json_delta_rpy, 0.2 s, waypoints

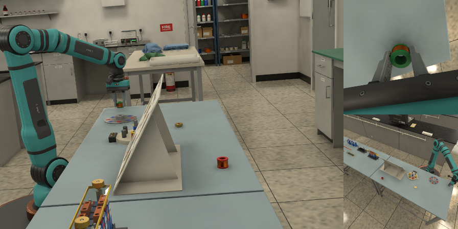R 396 305 30, 0 0 -100, -96 28 0, 33. Base. Camera 420 -1960 488, 10 97 -23, 99 -12 -8

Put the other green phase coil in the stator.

{"arm": {"position": {"x": 1.0, "y": -40.9, "z": 28.9}, "rotation": {"roll": 0.0, "pitch": 0.0, "yaw": -2.8}, "grip": 0.21}}
